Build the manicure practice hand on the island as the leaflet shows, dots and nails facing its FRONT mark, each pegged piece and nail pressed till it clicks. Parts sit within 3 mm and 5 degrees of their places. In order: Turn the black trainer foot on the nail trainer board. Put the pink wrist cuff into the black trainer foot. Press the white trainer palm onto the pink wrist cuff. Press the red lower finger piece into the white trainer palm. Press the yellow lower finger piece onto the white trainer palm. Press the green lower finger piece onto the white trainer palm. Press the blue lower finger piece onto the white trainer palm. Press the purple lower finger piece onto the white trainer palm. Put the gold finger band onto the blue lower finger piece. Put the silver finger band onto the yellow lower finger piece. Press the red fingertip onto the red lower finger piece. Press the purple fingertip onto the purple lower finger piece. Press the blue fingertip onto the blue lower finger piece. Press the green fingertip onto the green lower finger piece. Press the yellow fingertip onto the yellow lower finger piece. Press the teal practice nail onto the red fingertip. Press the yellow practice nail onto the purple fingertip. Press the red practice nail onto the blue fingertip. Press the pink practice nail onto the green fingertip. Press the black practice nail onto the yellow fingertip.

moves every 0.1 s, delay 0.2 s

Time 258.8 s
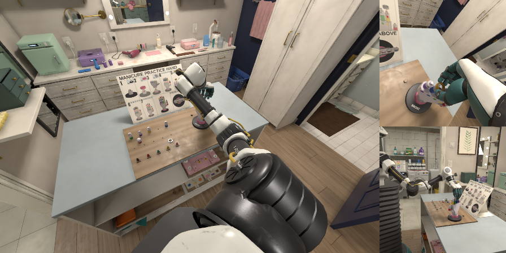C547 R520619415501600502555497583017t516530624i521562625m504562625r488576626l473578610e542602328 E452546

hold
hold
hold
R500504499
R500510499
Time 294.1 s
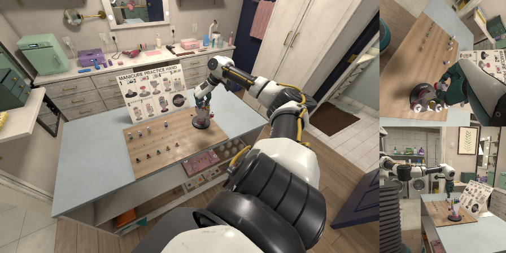C547 R525618400504598519406510467006t515531624i517560625m506545563r490543556l478542551e575565329 E452546

R518523501500479507500t506529488
R505521498500487504500
R499514496500494501500
Rt505526490i503476489
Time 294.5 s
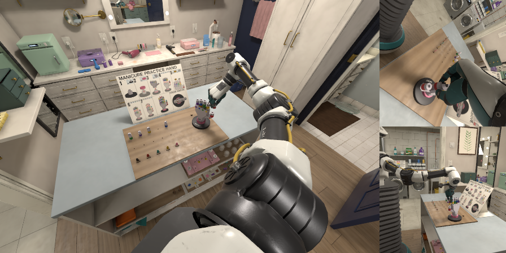C547 R537623403486597519419500441006t515531624i517560625m506545563r490543556l478542551e567574332 E452546

Rt504518494i501483494r500501499
R499498497500500499500t503513496i500489496
hold
hold
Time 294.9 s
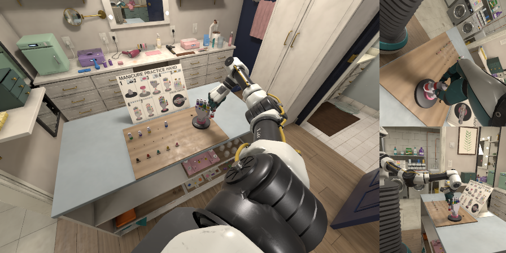C547 R537627403484597518423499437007t518531624i515560625m506545563r490543556l478542551e563577333 E452546

Rt500512497i502487496
R500498497
hold
R500499498501498500500
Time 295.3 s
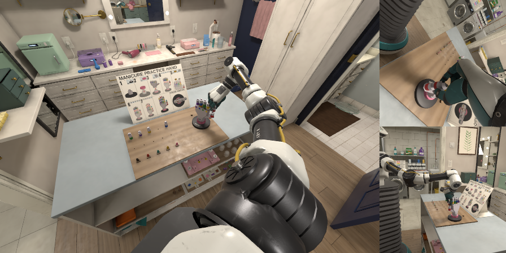C547 R537627403485597518423500437007t518531624i515561625m506545563r490544556l478542551e563577333 E452546

R498500498502493500500
R497503498503492499500
R497504498502494499500t499512496
R499504498
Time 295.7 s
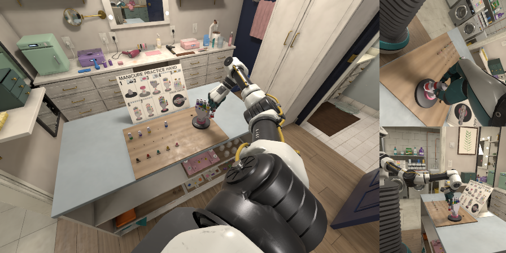C547 R537627403484597519425500434007t518531624i515561625m506545563r490544556l478542551e562578334 E452546

R499501497
hold
Rt500515495i503483494
Rt500518495i503481493
